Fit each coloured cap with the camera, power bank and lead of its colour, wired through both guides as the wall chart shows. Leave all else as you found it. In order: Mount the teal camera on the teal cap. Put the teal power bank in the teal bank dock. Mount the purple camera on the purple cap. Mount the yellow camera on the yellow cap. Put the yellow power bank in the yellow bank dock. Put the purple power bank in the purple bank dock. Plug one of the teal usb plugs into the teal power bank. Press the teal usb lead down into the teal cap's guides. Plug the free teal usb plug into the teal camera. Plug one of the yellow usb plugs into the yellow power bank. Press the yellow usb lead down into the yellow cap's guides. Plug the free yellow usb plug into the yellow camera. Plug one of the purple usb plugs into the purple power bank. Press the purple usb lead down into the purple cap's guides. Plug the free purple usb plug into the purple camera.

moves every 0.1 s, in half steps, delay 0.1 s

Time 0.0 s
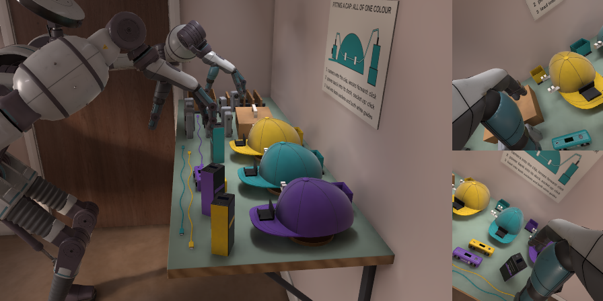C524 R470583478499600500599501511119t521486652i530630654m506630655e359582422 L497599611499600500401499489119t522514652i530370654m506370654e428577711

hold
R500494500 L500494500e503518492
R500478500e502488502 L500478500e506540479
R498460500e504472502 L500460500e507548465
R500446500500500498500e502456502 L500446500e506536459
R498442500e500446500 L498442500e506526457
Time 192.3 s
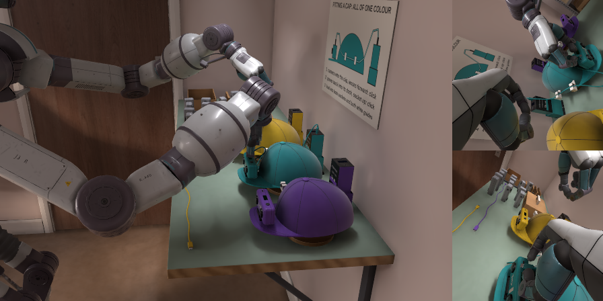C524 R518619515499600510516491598007t524538633i526578635m508554593e436609422 L531587564553583515454513588000t523451633i529434635m509445586e406590632

R502504502t500505500i500495500
hold
Rt500504500i501495500
Ri501495500
Rt500502500i501495500
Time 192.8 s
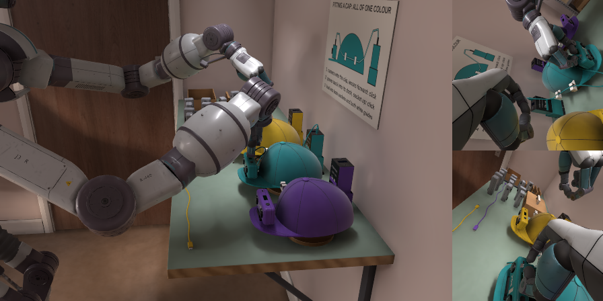C524 R518620516499600510516491598000t524543633i527573636m508554593e436609422 L531587564553583515454513588000t523451633i529434635m509445586e406590632

Rt500503500i500495500
Rt500500499i500499499
Rt501503498i501496497m500500498
Rt501506496i501494495m500499496
Rt501507496i501493496
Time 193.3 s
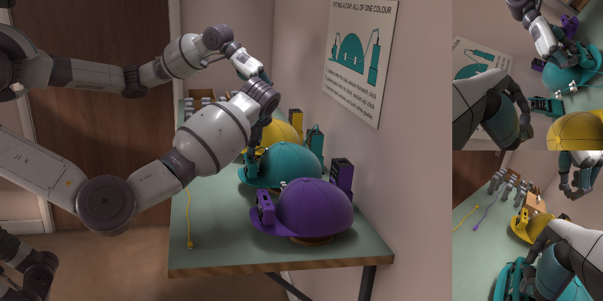C524 R518620516499600510516491598000t524543633i528570635m508554592e436609422 L531587564553583515454513588000t523451633i529434635m509445586e406590632

Rt501508497m500500496
Rm500500496
Rm500500496
Rm500500496
hold
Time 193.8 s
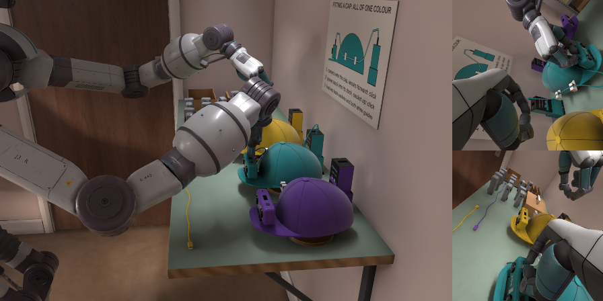C524 R518620516499600510516491598000t524543633i527570635m508553585e436609422 L531587564553583515454513588000t523451633i529434635m509445586e406590632

R500496500500500498500i501493497m500500496
R498490502499500496500t501507496i501494497m500500496
R496484501497500490500
R492482503494500481500t501507497i501494497m500501498
R490486503494500473500t501506497m500502499
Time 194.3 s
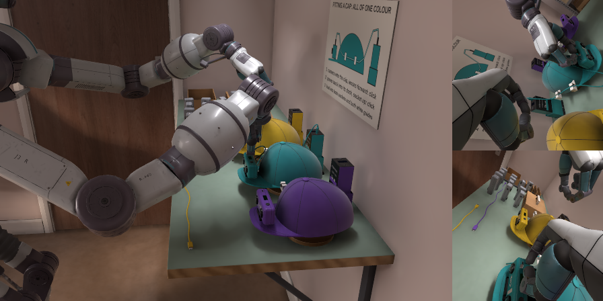C524 R518618516503600508516491598000t524543633i527570635m508554580e436609420 L531587564553583515454513588000t523451633i529434635m509445586e406590632

R485488504492500467500m500502499
R485492504491500464500
R485490506491500462500
R485490506491500462500
R485492504491500462500
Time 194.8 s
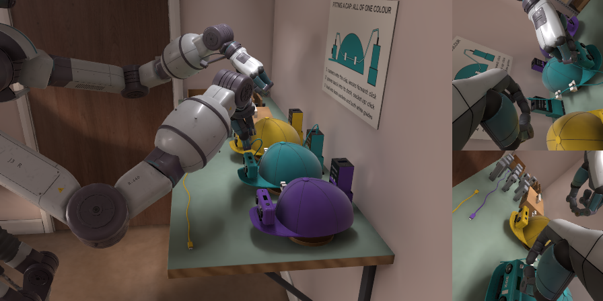C524 R516615517532595501514495599000t524543633i527570636m508556579e432612413 L531587564553583515454513588000t523451633i529434635m509445586e406590632

R485494504491498462500
R487498504491498462500
R489500505491500462500e483512476
R489500507491500462500
R491500505491500462500
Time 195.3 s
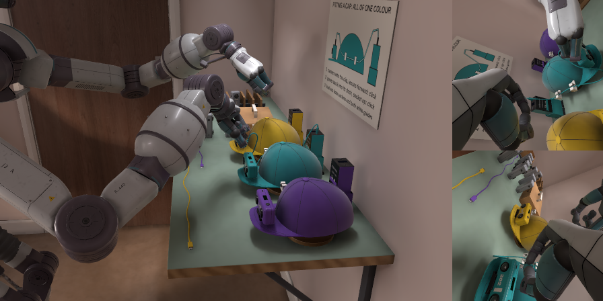C524 R514613518561579493512499599000t524543633i527570636m508556579e428615407 L531587564553583515454513588000t523451633i529434635m509445586e406590632

R491502505491500462500
R495504505493500465500
R497508506494500471500
R503508504495500477500
R508512501496500485500
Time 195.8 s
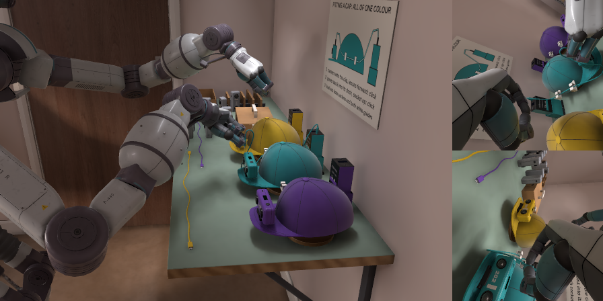C524 R513613519581558489512502599000t524543633i527570636m508556579e424621405 L531587564553583515454513588000t523451633i529434635m509445586e406590632

R512512502
R512510500
R508506501
hold
hold
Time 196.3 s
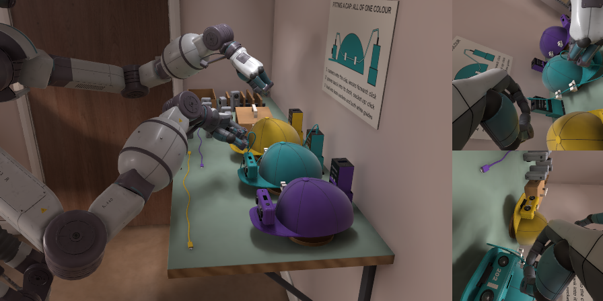C524 R516615519583554488512503599000t524543633i527570636m508556579e423621405 L531587564553583515454513588000t523451633i529434635m509445586e406590632

hold
R498506500502500500500
R498512500504500501500
R498516500504500501500
R500514500
R500512500
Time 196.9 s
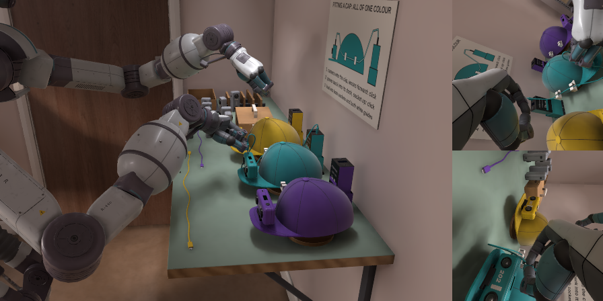C524 R515617519583555489512501599000t524543633i527570636m508556579e422623405 L531587564553583515454513588000t523451633i529434635m509445586e406590632

R500510500
R500508500i501495498
hold
hold
hold
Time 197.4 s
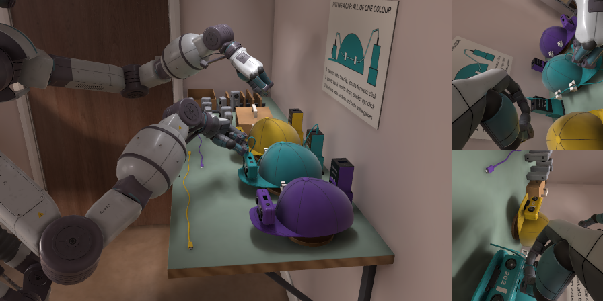C524 R516619519583554489512501599000t524544633i527570636m508556579e421624405 L531587564553583515454513588000t523451633i529434635m509445586e406590632

Rt501503499i501497499
Rt500500501i500500499
Rt500499500i500501500
hold
Rt500498499i500502500m500500501
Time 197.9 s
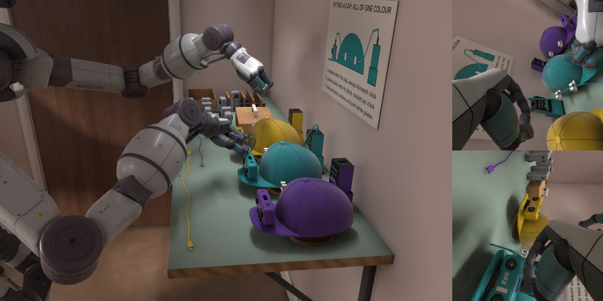C524 R516619519583554489512501599000t524543633i527570636m508556579e421624405 L531587564553583515454513588000t523451633i529434635m509445586e406590632

Rt500496500i499505500m500499506
Rt500498500m500498509
Rm500498509
Rm500500507
Rm500501505
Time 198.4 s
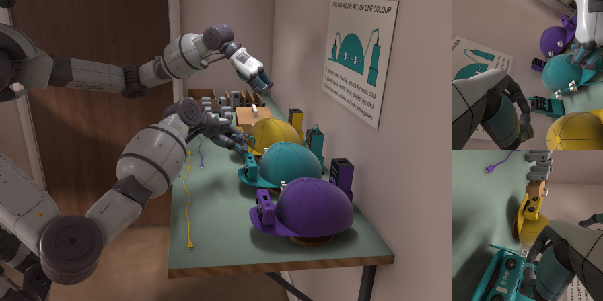C524 R516619519583554489512501599003t524541633i526575636m508553588e421624405 L531587564553583515454513588000t523451633i529434635m509445586e406590632

Ri500500499m500500503
Rm500500502
hold
hold
hold
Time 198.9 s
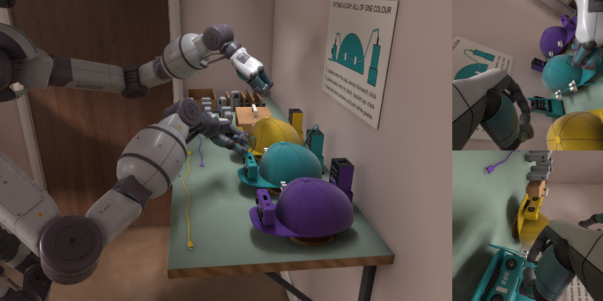C524 R516619519583554489512501599004t524541633i527575635m508554592e421624405 L531587564553583515454513588000t523451633i529434635m509445586e406590632

hold
hold
hold
hold
hold
